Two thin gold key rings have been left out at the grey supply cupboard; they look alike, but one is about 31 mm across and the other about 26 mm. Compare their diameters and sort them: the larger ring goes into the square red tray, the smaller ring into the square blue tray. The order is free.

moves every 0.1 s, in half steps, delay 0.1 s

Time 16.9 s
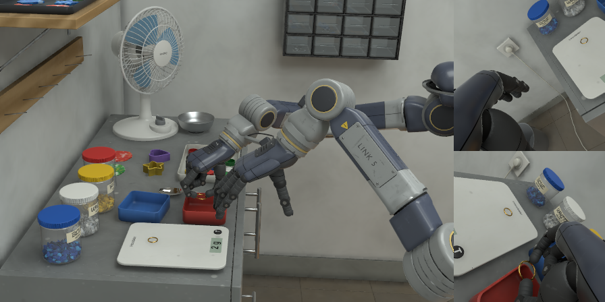C522 R490652564480598496415481450012t517527606i518565608m506544564r490542557l478541552e573628633 L517620490500600500600500495096t515512623i521394624m504394625r487393622l472396602e583614438

R506518534505486508500
R503520516506490506500
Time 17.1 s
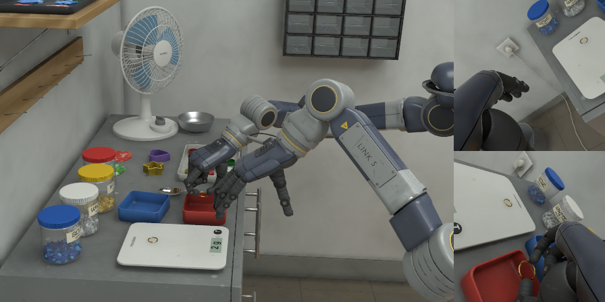C522 R491654570477597497420479444012t517527606i518565608m506544564r490542557l478541552e576630638 L517621490500600500600500495096t515512623i521394624m504394625r487393622l472396602e583614438

R504512504
hold
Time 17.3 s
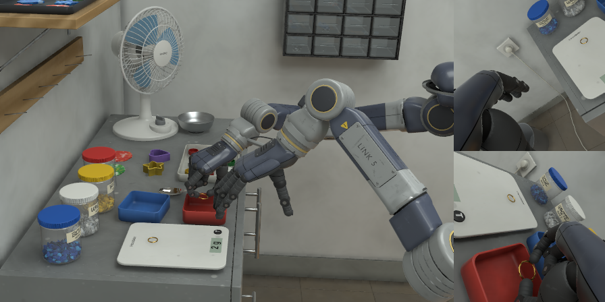C522 R491656571475597499422479441012t517527606i518565608m506544564r490542557l478541552e578631640 L517620490500600500600500495096t515512623i521394624m504394625r487393622l472396602e583614438

R502500502
hold
R502500500
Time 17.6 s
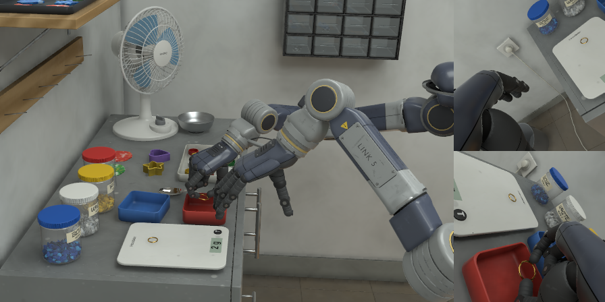C522 R491657571475597499422479441012t517527606i518565608m506544564r490542557l478541552e578632640 L517621490500600500600500495096t515512623i521394624m504394625r487393622l472396602e583614438

R502506500
R500516500
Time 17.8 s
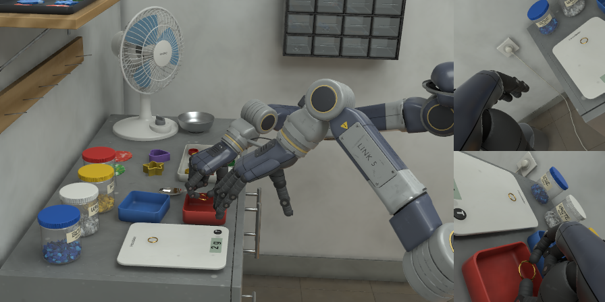C522 R491657571475597499422479441012t517527606i518565608m506544564r490542557l478541552e578632640 L517621490500600500600500495096t515512623i521394624m504394625r487393622l472396602e583614438

R500524502
R500528500
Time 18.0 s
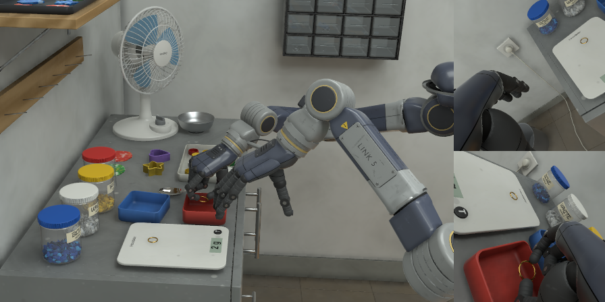C522 R490659571475597499422479441012t517527606i518565608m506544564r490542557l478541552e578633640 L517621490500600500600500495096t515512623i521394624m504394625r487393622l472396602e583614438

R502528500
R502524500
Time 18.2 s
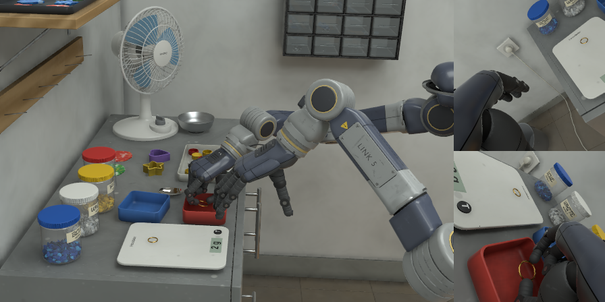C522 R490662571475597499422479441012t517527606i518565608m506544564r490542557l478541552e579635640 L517621490500600500600500495096t515512623i521394624m504394625r487393622l472396602e583614438

R502514502
R502510500
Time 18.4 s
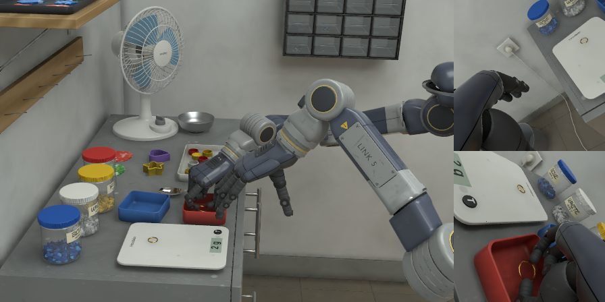C522 R490665571475597499422479441012t517527606i518565608m506544564r490542557l478541552e579636639 L517621490500600500600500495096t515512623i521394624m504394625r487393622l472396602e583614438

R502504500
hold
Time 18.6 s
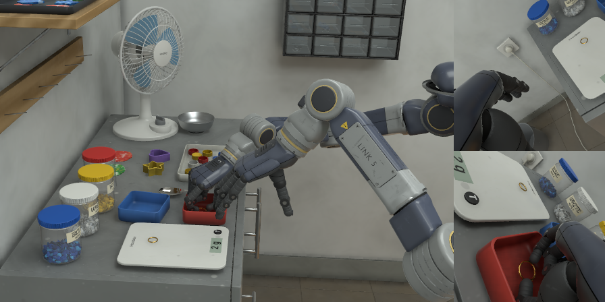C522 R490666571475597499422479441012t517527606i518565608m506544564r490542557l478541552e580637639 L517621490500600500600500495096t515512623i521394624m504394625r487393622l472396602e583614438

hold
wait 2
R504496502
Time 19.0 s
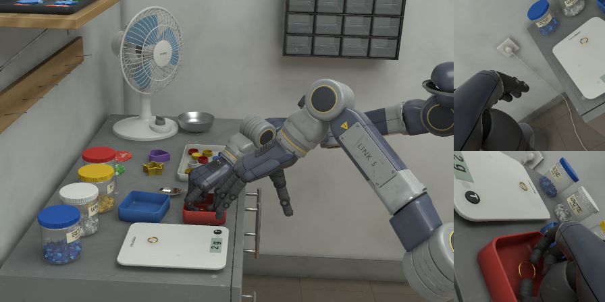C522 R490666571475597499422479441012t517527606i518565608m506544564r490542557l478541552e580637639 L517621490500600500600500495096t515512623i521394624m504394625r487393622l472396602e583614438

hold
hold
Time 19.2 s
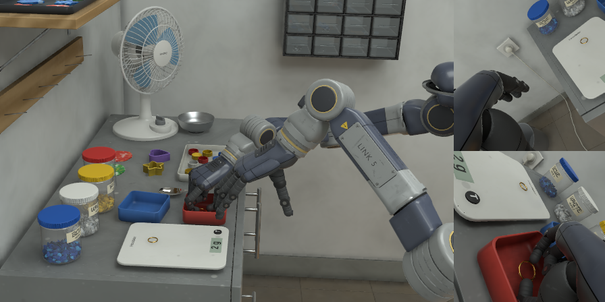C522 R490666571475597499422479441012t517527606i518565608m506544564r490542557l478541552e580637639 L517621490500600500600500495096t515512623i521394624m504394625r487393622l472396602e583614438

hold
R502498500t500501499i500498499
R502496500t499500500i500499500
R502486500t500498500i500502500
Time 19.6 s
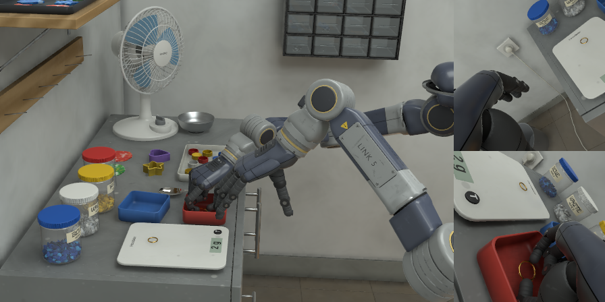C522 R491666571475597499422479441012t517527606i518565608m506544564r490542557l478541552e580637639 L517621490500600500600500495096t515512623i521394624m504394625r487393622l472396602e583614438

R502474500t500497501i500503500
R502458500t500497500i500505500m500500502r500500501l500499501
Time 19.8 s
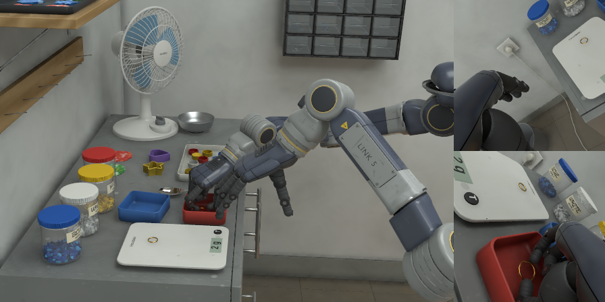C522 R490665571475597499422479441013t517527606i518565608m506544564r490542557l478541552e579636639 L517621490500600500600500495096t515512623i521394624m504394625r487393622l472396602e583614438

R500446496498500500500t500499500m500499505r500498503l501498503e486468499
R491442481492512495500m500499507r500499506l501498503e475462484
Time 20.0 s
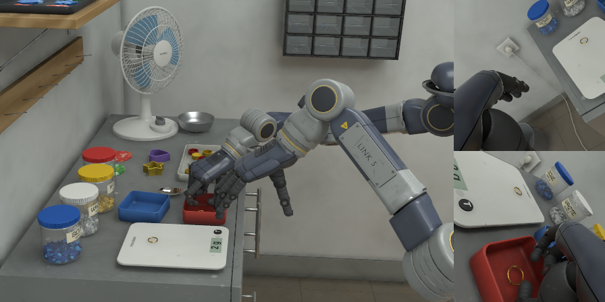C522 R490660571475597499422479441017t517524607i518568608m506544565r490542558l478541552e579634640 L517621490500600500600500495096t515512623i521394624m504394625r487393622l472396602e583614438

R478448466487524489500m500500506l501499505e465464461
R467470450483528487500m500500504r500500504e462474443
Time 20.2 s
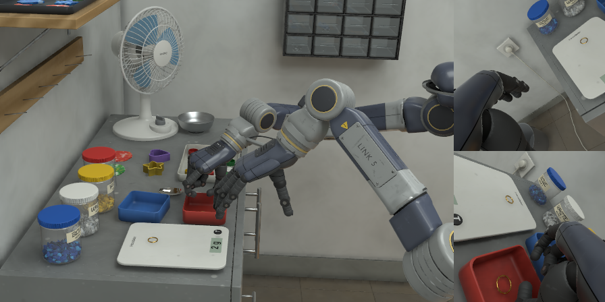C522 R490654569476597497419479445017t517524606i518570608m506543569r490540561l479539554e576630638 L517620490500600500600500495096t515512623i521394624m504394625r487393622l472396602e583614438

R460490439483528487500l500500503e463480431
R458500435483528489500m500500502r500500502e465484423
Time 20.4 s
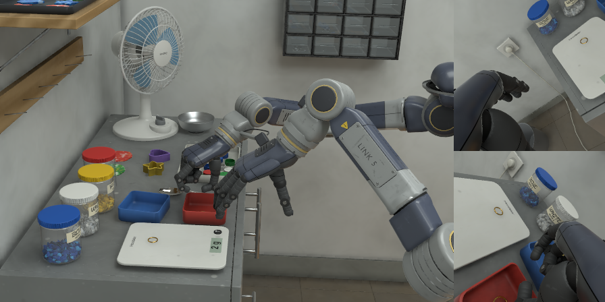C522 R486650564481598493413480455017t517524606i518570608m506544572r490540564l479539557e572627632 L517620490500600500600500495096t515512623i521394624m504394625r487393622l472396602e583614438

R458502437483528489500l500500501e469482420
R460502437483528489500
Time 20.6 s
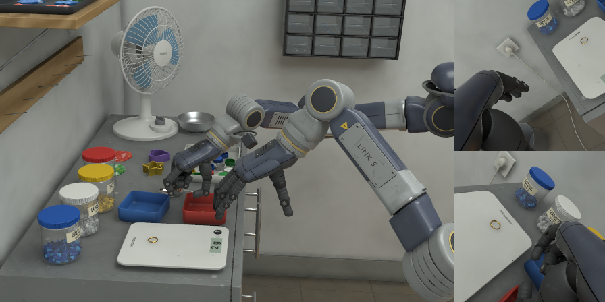C522 R481650556485598488408482466017t517524606i518570608m506543574r490540565l479539559e568625624 L517621490500600500600500495096t515512623i521394624m504394625r487393622l472396602e583614438

R458500437485528489500
R458506437485528489500
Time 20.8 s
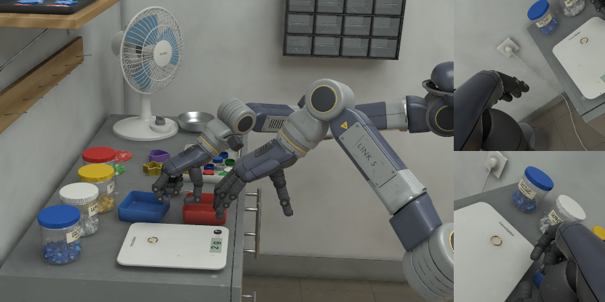C522 R476651549489598483404485477017t517524606i518570608m506544574r490540566l478539559e565623615 L517621490500600500600500495096t515512623i521394624m504394625r487393622l472396602e583614438

R460512439483530489500
R471526456483530489500
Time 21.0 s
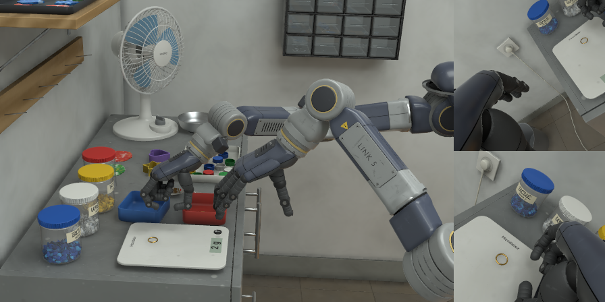C522 R472651541492597478401489488017t517524606i518570608m506544574r490540566l478539559e563620604 L517621490500600500600500495096t515512623i521394624m504394625r487393622l472396602e583614438

R482536473483528491500
R491534491486522493500
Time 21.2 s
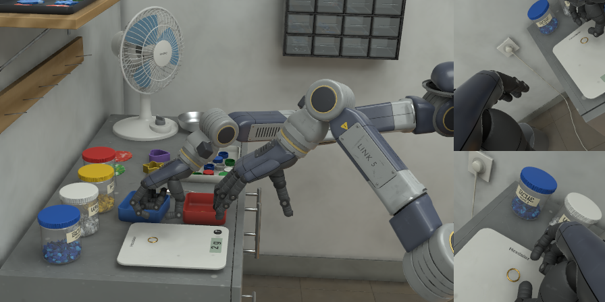C522 R468654535494596472400494500017t517524606i518570608m506544574r490540566l478539559e563617593 L517621490500600500600500495096t515512623i521394624m504394625r487393622l472396602e583614438

R500526500490516493500
R504514502496510498500
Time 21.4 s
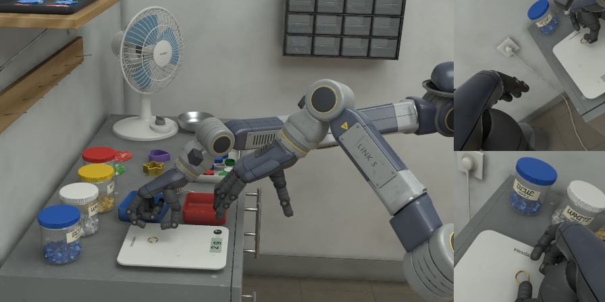C522 R467658533494594468400497509017t517524606i518570608m506544574r490540566l478539559e564618589 L517621490500600500600500495096t515512623i521394624m504394625r487393622l472396602e583614438

R504502502
R504498502500500500500
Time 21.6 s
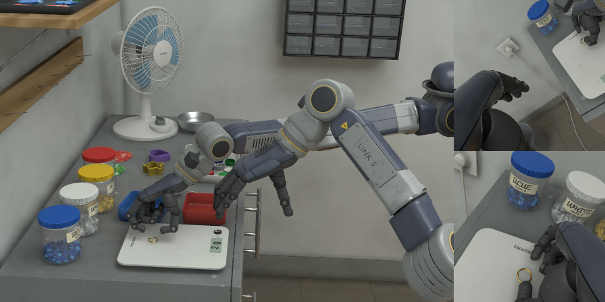C522 R467660533494594466401499514017t517524606i518570608m506544574r490540566l478539559e564618588 L517621490500600500600500495096t515512623i521394624m504394625r487393622l472396602e583614438

hold
R504498502
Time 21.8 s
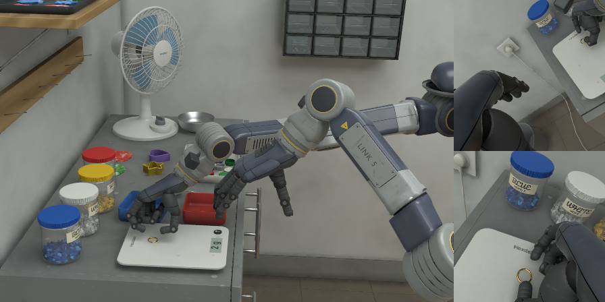C522 R466660533494594466401499514017t517524606i518570608m506544574r490540566l478539559e564618588 L517621490500600500600500495096t515512623i521394624m504394625r487393622l472396602e583614438

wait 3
R504498504
hold
